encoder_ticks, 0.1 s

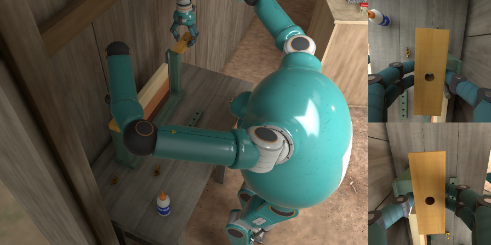R joints 100 69 -66 91 -78 102 47, 497 -256 319, 0 0 -100, -100 1 0, 34, tips 0 -26 145, 12 25 146, -12 25 146. L joints 107 58 -73 87 99 -104 -127, 510 206 314, -1 14 -99, 100 1 0, 34, tips 0 26 145, 12 -25 146, -12 -25 146. Torso joints 471. Base. Camera -11 824 1162, 28 -60 -75, -91 -42 0
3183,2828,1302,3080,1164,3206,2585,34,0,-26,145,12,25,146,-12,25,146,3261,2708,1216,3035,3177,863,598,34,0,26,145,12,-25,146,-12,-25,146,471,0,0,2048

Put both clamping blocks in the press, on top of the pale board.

3186,2808,1299,3059,1159,3206,2584,19,0,-4,137,12,8,141,-12,9,141,3266,2672,1214,2994,3170,861,593,19,0,4,137,12,-7,141,-12,-9,141,471,0,0,2048
